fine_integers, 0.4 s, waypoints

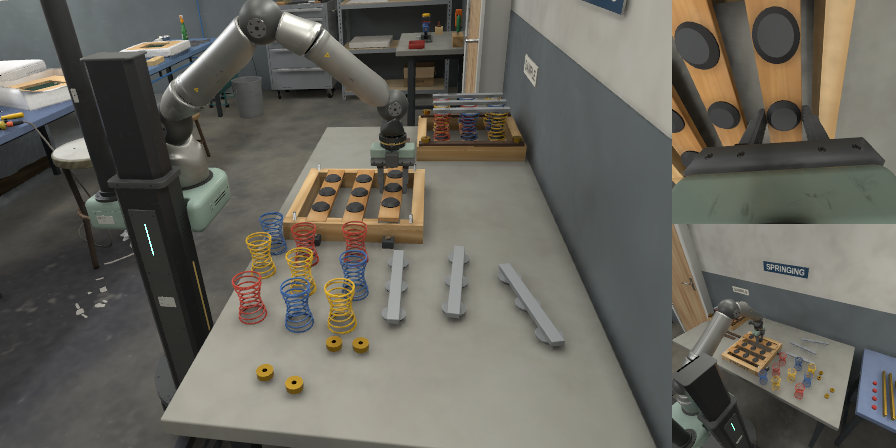R 74 -580 66, 0 0 -100, 1 -100 0, 50. Base. Camera -1129 -676 628, 86 18 -48, 18 -98 -6
7381,-58031,6629,-31409,-121,33,4951,0,0,0

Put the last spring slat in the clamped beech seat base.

7388,-58033,5640,-31449,-192,38,3948,0,0,0
